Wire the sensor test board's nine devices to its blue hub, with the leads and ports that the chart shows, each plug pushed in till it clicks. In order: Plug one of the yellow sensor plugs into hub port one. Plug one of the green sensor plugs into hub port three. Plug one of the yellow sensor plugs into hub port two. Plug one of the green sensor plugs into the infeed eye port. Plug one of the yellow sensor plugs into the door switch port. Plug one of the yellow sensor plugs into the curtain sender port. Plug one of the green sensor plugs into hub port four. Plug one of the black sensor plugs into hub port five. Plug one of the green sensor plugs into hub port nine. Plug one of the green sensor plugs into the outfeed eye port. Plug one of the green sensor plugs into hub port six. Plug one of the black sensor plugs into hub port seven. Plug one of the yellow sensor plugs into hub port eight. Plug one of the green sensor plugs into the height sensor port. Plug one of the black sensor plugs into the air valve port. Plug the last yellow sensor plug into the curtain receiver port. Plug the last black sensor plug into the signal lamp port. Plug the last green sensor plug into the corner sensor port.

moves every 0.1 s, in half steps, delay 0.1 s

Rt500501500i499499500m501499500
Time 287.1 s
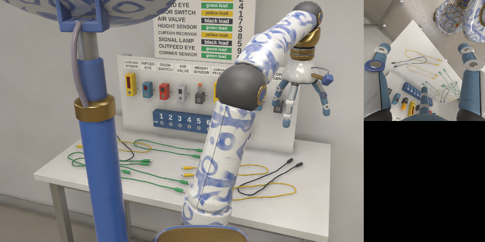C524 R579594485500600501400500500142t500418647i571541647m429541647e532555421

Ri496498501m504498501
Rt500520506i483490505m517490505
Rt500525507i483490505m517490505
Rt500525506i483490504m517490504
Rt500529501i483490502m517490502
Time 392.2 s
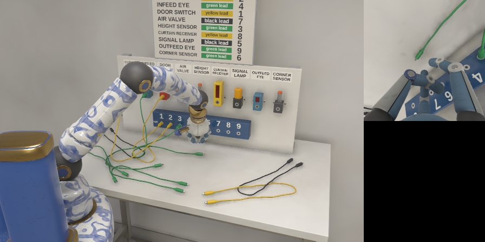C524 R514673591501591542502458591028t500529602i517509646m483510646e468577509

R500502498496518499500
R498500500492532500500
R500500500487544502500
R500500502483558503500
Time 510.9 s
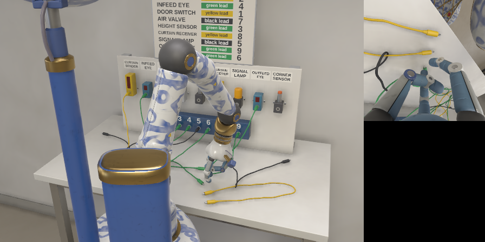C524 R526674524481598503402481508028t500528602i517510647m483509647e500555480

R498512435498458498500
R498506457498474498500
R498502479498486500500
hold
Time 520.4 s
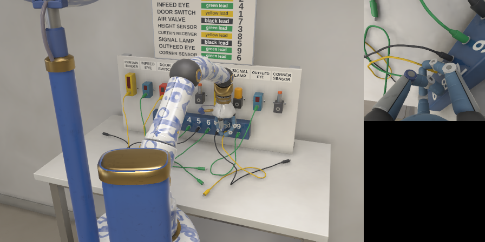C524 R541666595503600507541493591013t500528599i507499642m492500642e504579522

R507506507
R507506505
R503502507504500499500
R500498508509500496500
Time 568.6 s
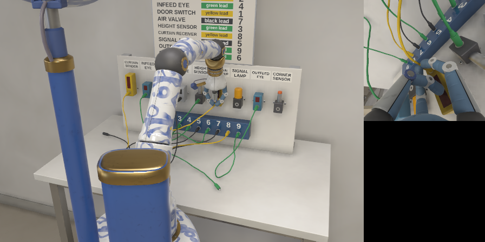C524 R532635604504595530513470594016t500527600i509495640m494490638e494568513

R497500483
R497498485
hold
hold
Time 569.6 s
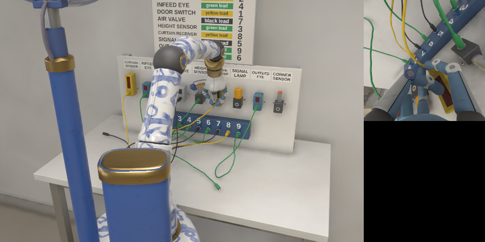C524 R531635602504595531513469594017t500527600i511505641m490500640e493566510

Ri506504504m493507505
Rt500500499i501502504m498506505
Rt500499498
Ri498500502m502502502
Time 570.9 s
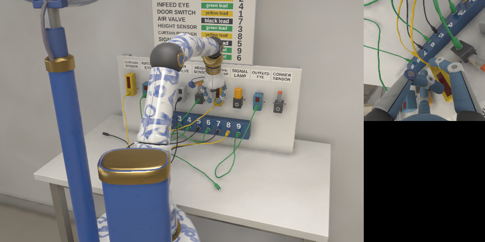C524 R530630597504595531513469594029t500529602i517509647m483509646e491562504

R494486478
R496494489
hold
hold
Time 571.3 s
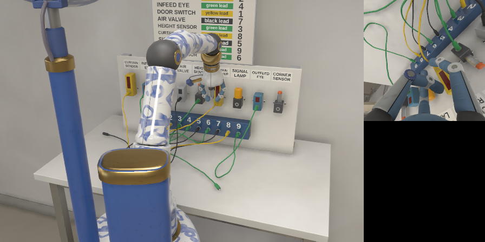C524 R528626592504595531513469594029t500529603i517509647m483509646e489559500

hold
B501503500
B504510500
B507522500
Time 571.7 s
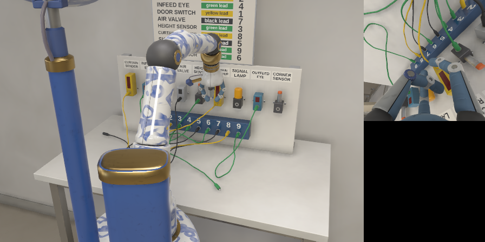C524 R527626592504595531513469594029t500529602i517509647m483509646e489559500

B511533499
B515543499
B518551499
B520558499
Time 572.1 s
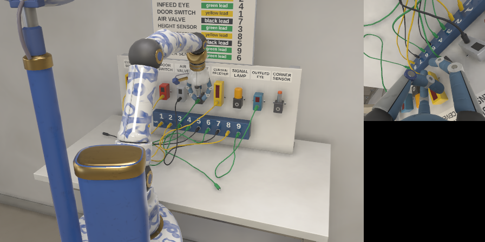C524 R513626597504595531513469594029t500529603i517509647m483509646e476559504

R498498500 B521562499
B521564499
B521563499
B521559499
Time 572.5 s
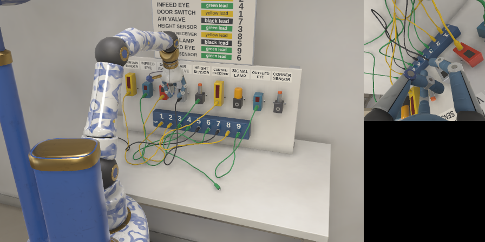C524 R487626605504595531513469594029t500529602i517509647m483509646e451559512

B519553499
B516546499
B512537500
B508526500
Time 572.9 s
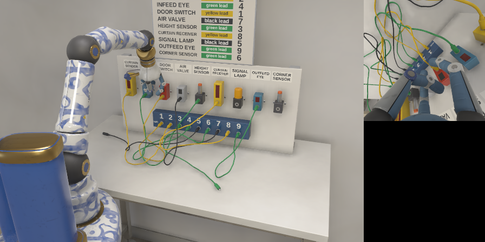C524 R466626613505595531514469594029t500529603i517509647m483509646e429559520

B505514500
hold
hold
hold
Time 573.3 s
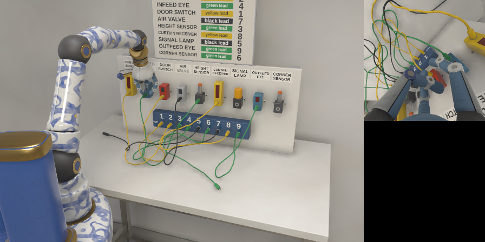C524 R461626615505595531514469594029t500529603i517509647m483509646e421559522

hold
hold
hold
hold
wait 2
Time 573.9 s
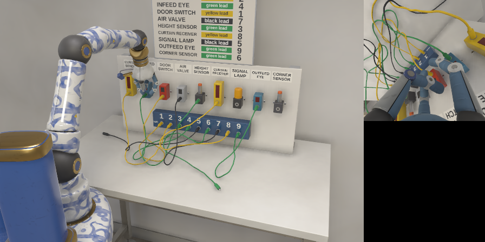C524 R461626614504595531514469594029t500529602i517509647m483509646e422559522

hold
R488500500500498500500
R471500501498496500500
R445500498498492500500
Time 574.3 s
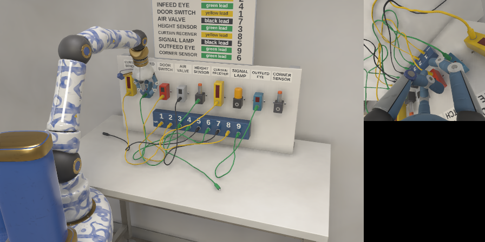C524 R460626614504595531513469594029t500529603i517509647m483509646e421559522

R421504497498488502500
R400506493496486501500
R385510493496484499500
R379518493496480499500
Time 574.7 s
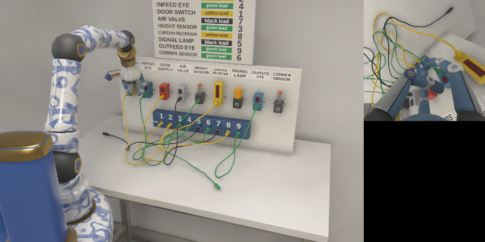C524 R445627614502596529506471595029t500529603i517509647m483509646e417557519

R383528496496478501500
R391544508492472500500
R401556520492466500500
R418572537490458500500
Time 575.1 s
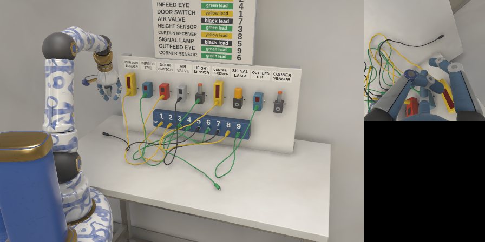C524 R420633614498597526490474596029t500529602i517509647m483509646e412557518

R437582551488452498500
R457590567489446496500
R471592576491442496500
R487592581491440494500
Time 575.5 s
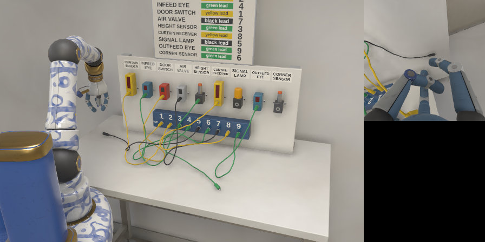C524 R406650624493598516458483589029t500529603i517509647m483509646e410566535

R498590585491440492500
R502580578493446493500
R506568566495456493500
R507546548499470496500
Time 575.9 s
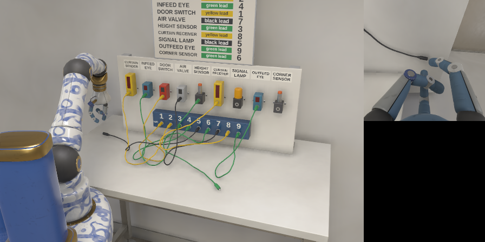C524 R404668640493600505425492565029t500529602i517509647m483509646e411588557

R506530532500480498500
R505512515500490498500
hold
hold
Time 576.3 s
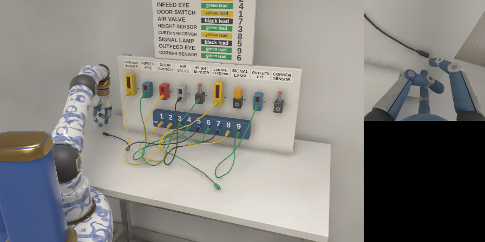C524 R405676647495600502415495552029t500529603i517509647m483509646e411603565

R500500500
hold
hold
hold
R510508492502490502500
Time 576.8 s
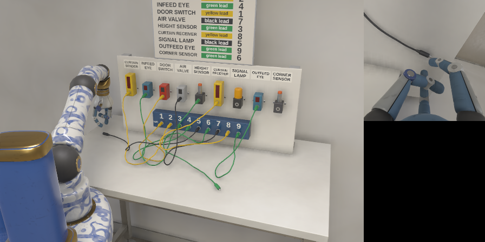C524 R405676647495600502415495552029t500529603i517509647m483509646e411603565

R517520483503480505500
R524534478505474507500
R523542478503474507500
R517536487501482504500
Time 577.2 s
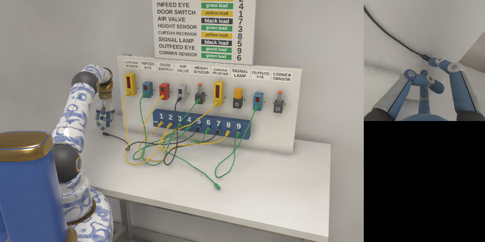C524 R408680645492600504409491542029t500529602i517509647m483509646e415599563

R507524493
R500512498
hold
hold
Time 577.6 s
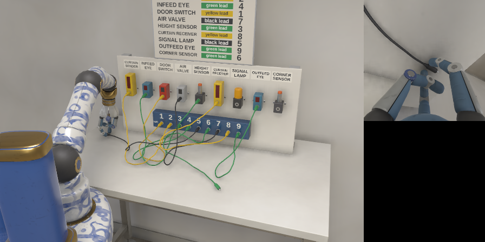C524 R410685643490599504407489534029t500529603i517509647m483509646e417598562

R500500500
R500502500
R500504500
R500504500
R500504500
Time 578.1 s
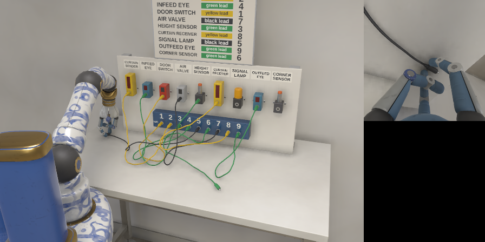C524 R410686643490599504407489534029t500529602i517509647m483509646e417599563

R500504500
R500504500
R500504500
R500500500
Rm501501501
Ri500501501
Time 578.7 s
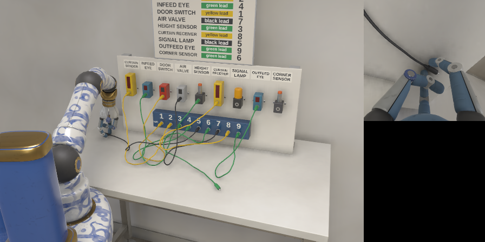C524 R410687643490599504407489534028t500529602i517509647m483509646e417599563

hold
R500500500
Ri500500499m500501500
hold
R498498500m499501500
Rm498502499
Rm499501500
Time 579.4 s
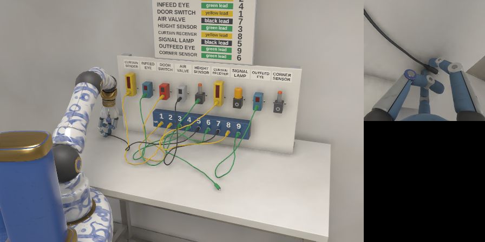C524 R410686643490599504407489534028t500529602i516510646m484510647e417599563

Rm500499500
hold
hold
hold
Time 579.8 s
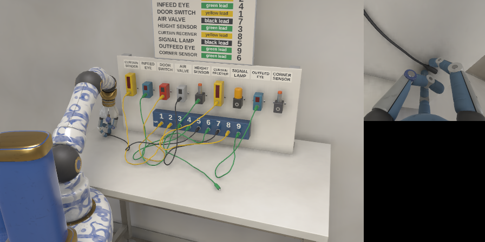C524 R410686643490599504407489534029t500529603i517510646m483509647e417599563

hold
R502498500
hold
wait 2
Ri497498501m503498500
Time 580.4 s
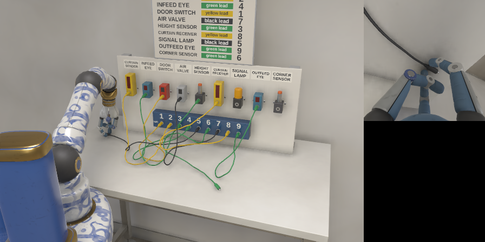C524 R410686643490599504407489534028t500529603i517510646m483509647e417599563

Ri486492493m515492492
Ri485491492m515492492
Ri486492491m514492491
Ri486493490m514493490
